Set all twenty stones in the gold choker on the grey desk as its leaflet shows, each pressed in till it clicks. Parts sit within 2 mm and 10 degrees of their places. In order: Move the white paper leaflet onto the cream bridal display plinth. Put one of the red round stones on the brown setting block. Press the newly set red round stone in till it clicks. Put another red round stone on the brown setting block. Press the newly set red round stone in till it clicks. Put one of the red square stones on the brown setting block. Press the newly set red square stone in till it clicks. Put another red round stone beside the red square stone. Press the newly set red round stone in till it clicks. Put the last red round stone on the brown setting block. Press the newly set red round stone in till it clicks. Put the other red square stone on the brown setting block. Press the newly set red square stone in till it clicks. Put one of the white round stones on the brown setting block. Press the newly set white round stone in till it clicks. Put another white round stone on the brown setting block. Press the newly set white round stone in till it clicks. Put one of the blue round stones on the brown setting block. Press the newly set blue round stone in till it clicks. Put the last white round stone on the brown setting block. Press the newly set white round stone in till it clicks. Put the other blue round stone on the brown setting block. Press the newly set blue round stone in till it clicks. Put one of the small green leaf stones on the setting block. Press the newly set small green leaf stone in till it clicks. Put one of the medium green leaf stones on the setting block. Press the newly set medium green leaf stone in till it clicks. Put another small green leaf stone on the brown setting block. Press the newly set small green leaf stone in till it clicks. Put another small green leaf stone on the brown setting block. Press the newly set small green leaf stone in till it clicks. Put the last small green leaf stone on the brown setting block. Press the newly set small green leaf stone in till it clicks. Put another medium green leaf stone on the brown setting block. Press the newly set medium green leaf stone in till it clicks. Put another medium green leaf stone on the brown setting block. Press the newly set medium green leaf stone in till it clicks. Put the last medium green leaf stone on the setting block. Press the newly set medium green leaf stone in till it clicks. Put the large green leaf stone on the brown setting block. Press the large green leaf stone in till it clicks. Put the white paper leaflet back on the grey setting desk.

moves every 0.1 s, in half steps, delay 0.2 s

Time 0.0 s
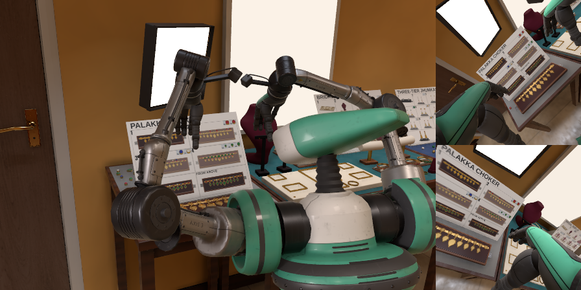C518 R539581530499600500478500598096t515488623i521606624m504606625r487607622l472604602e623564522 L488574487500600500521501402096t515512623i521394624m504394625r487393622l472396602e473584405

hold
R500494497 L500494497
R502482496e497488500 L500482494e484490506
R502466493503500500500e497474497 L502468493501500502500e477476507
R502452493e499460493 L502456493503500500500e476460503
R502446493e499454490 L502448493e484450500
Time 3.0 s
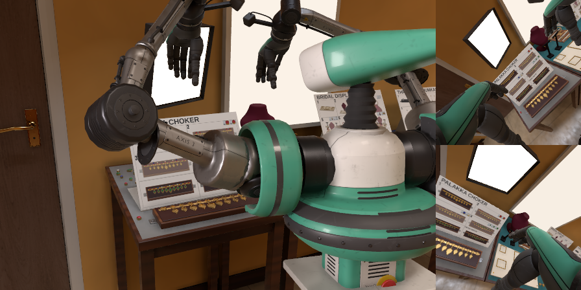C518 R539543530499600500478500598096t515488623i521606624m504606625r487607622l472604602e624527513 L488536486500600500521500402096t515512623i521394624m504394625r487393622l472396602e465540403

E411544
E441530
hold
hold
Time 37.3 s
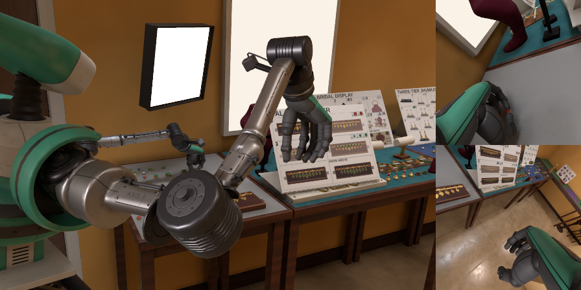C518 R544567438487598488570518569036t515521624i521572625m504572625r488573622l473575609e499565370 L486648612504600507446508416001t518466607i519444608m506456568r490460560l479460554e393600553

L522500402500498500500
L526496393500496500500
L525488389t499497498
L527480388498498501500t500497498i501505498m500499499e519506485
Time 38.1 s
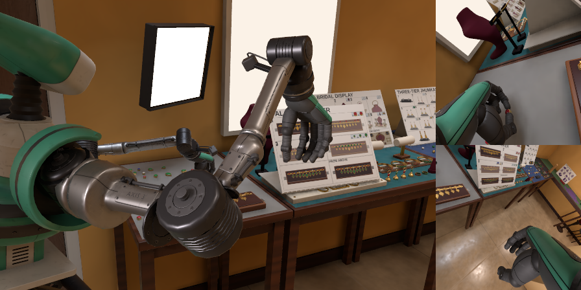C518 R544566438487598488570518569036t515521624i521572625m504572625r488573622l473575609e499565370 L497643574504600507449508414001t518466606i520444609m506455566r490459559l478459554e395605549

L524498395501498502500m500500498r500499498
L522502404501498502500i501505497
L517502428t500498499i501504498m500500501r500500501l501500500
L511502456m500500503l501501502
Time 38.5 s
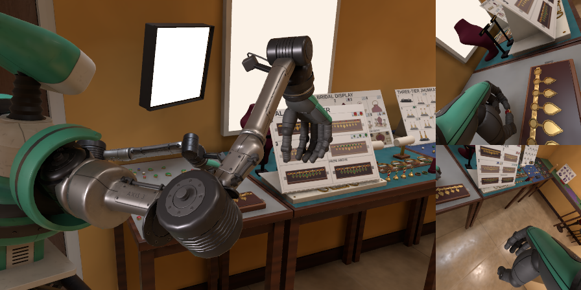C518 R544567438487598488570518569036t515521624i521572625m504572625r488573622l473575609e499565369 L503641549503600507451508413002t518466607i518444608m507455563r490457556l478458551e405608540

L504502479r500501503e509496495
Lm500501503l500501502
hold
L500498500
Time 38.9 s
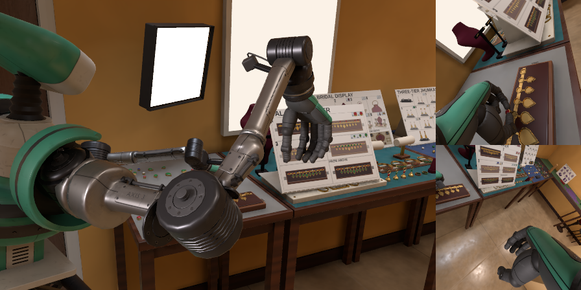C518 R544567438487598488570518569036t515521624i521572625m504572625r488573622l473575609e499565369 L505642543503600507451507413002t518466607i519444609m507455566r490458559l479459553e408608538

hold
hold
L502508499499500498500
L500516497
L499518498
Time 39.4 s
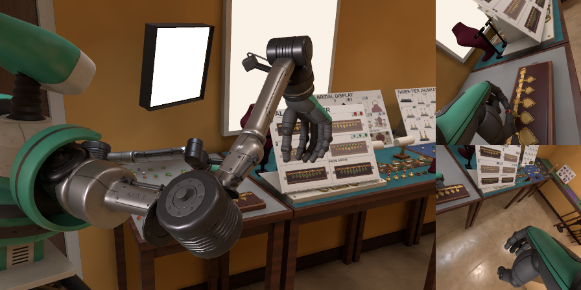C518 R544566438487598488570518569036t515521624i521572625m504572625r488573622l473575609e499565369 L505642543503600506451507413001t518466607i519444609m507457567r490458559l478459554e408608538

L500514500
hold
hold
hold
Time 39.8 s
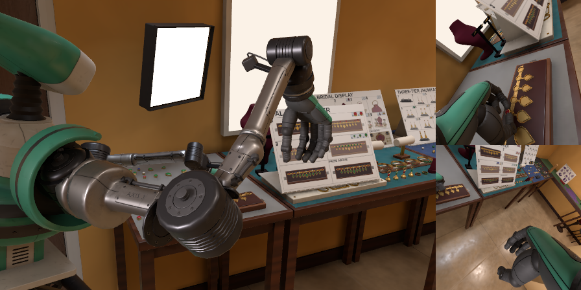C518 R544567438487598488570518569036t515521624i521572625m504572625r488573622l473575609e499565370 L505645543504600506451507413001t518466607i519444609m507457567r490458559l478459554e407609537

L498500501500498500500t500499499i500502499
L498500501500496500500t501500500i500501500
L500498500t500501500i500499500
L500496500t500502500i500498500
L500492500t500503501i500497500
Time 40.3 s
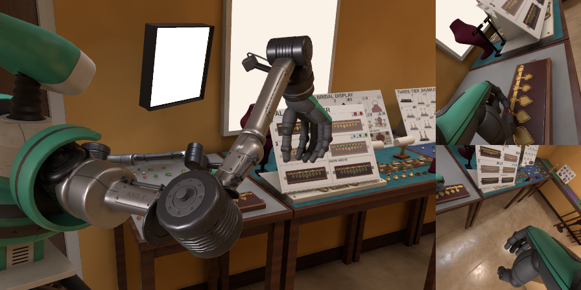C518 R544567438487598488570518569036t515521624i521572625m504572625r488573622l473575609e499565369 L505645543504600506452507412001t518467607i519444609m507457567r490458559l478459554e408609537

L499488498t500504501i500497500
L499486498t499503499i499494499m500500502r500500502l500500502
L500488500t499500499i499496499m500500504r500500503l500501504
Lm500500505r500499503l501501504
